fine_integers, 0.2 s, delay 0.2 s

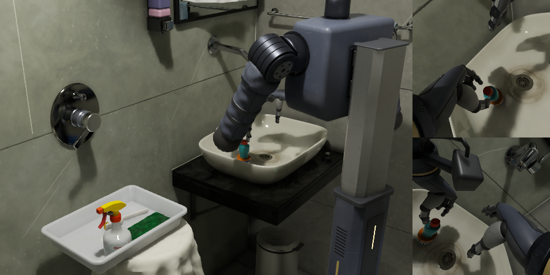R 519 -182 944, 41 12 -90, 86 27 43, 96, tips 15 -12 123, 21 106 124, 4 106 125, -13 107 122, -28 104 102. L 519 -63 864, 1 -15 -99, -100 8 -2, 26, tips 15 -18 124, 16 -74 125, 6 -43 74, -10 -40 66, -21 -39 59. Base. Camera -911 1148 1622, 75 -54 -38, -58 -81 0
51874,-18233,94401,16800,22813,5075,9600,1497,-1205,12306,2110,10565,12424,396,10633,12532,-1254,10670,12162,-2814,10437,10222,51917,-6292,86411,20653,-22324,1704,2559,1533,-1808,12400,1552,-7386,12491,649,-4349,7424,-958,-4033,6570,-2143,-3924,5927,0,0,0

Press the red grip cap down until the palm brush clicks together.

51878,-18193,94418,16800,22819,5067,9600,1492,-1200,12307,2113,10562,12425,393,10631,12533,-1256,10666,12164,-2815,10434,10224,51922,-6829,86903,20479,-23785,44,1766,1534,-2370,12415,1551,-6862,12509,648,-4352,7329,-988,-4030,6578,-2128,-3923,5977,0,1,-1
